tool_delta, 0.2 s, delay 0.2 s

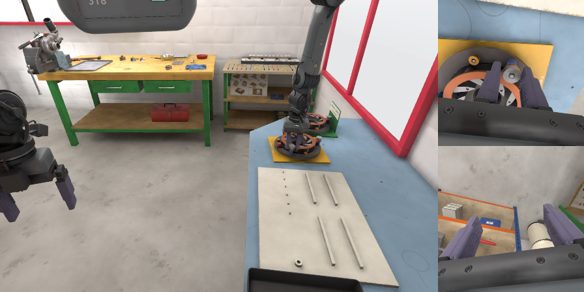R -362 354 352, 0 100 0, 95 0 30, 94. L 313 538 890, 0 100 0, -98 0 18, 32. Base. Camera 613, -1 52 86, 100 1 0

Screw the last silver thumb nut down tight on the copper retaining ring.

L500504475 B500500500
